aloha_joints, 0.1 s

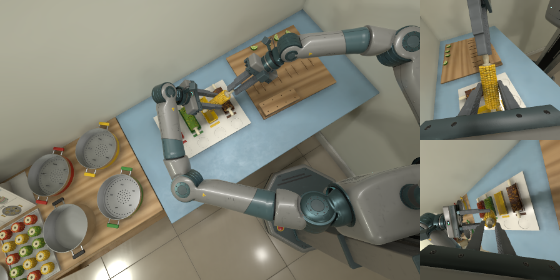R joints 107 -6 -97 72 -57 44 84, 590 344 247, 0 71 -70, -25 -68 -69, 30. L joints 67 64 -44 80 -60 100 -69, 592 420 183, 0 -71 -71, -100 0 0, 45. Torso joints 618. Base. Camera 187 499 1086, 26 -1 -96, -27 -96 -7
[1.168, 1.118, -0.772, 1.392, -1.052, 1.737, -1.196, 0.35, 1.875, -0.104, -1.686, 1.251, -0.998, 0.767, 1.472, 0.23, 0.618, 0.000, 0.000, 0.000]

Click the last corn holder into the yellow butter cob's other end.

[1.181, 1.118, -0.788, 1.397, -1.073, 1.738, -1.128, 0.26, 1.910, -0.043, -1.663, 1.300, -0.978, 0.799, 1.474, 0.23, 0.618, 0.000, 0.000, 0.000]
